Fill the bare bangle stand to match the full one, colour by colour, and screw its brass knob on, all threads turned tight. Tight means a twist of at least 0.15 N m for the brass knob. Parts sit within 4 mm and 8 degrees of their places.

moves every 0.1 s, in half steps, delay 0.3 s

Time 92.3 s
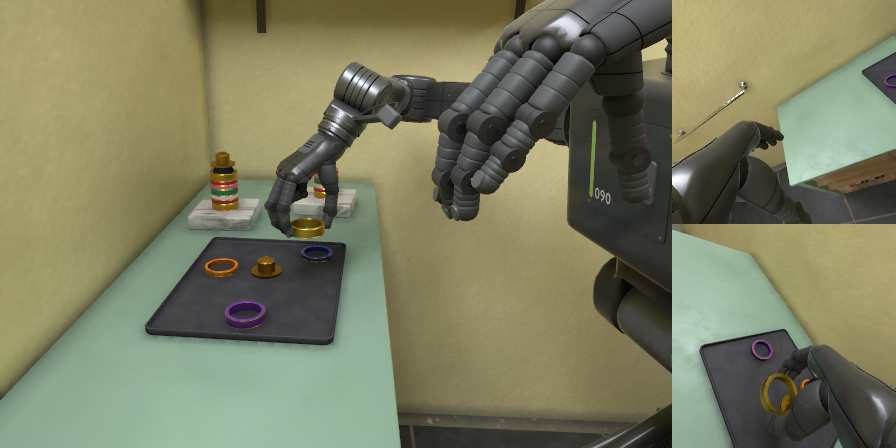C521 R491572439501600496413499450051t515514624i524580625m506580625r490542559l479541554e543535526 L533523325500600500599500514096t515512623i521394624m504394625r487393622l472396602e621492284

R508478613
R506476613500502500500
R508478613
R506476615
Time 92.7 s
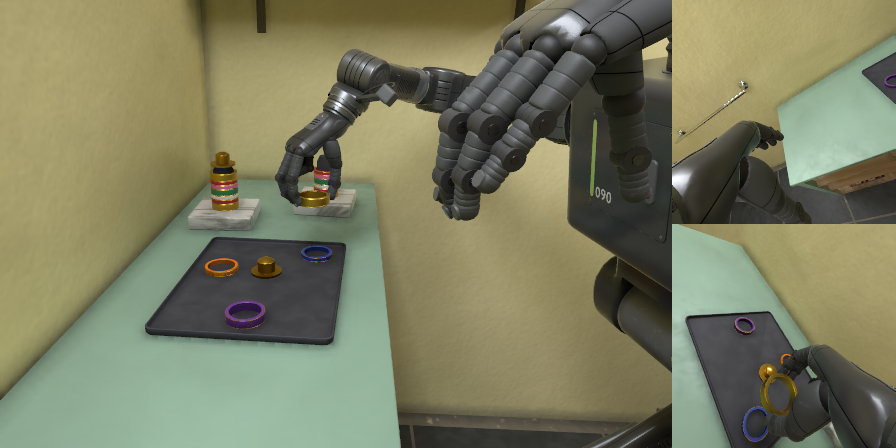C521 R493567463501600496413499451051t515514624i524580625m506580625r490542559l479541554e560532539 L533523325500600500599500514096t515512623i521394624m504394625r487393622l472396602e621492284

R508476615
R506476615
R506478615
R506482613500502500500
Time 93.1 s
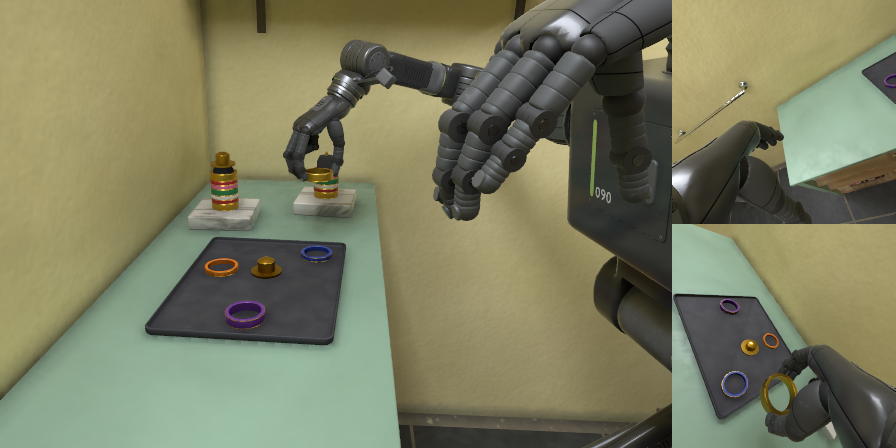C521 R494563485501600496412499452051t515514624i524580625m506580625r490542559l479541554e575531545 L533523325500600500599500514096t515512623i521394624m504394625r487393622l472396602e621492284

R508488613
R508498611502502498500
R506506609e518502505
R505512593e512506503
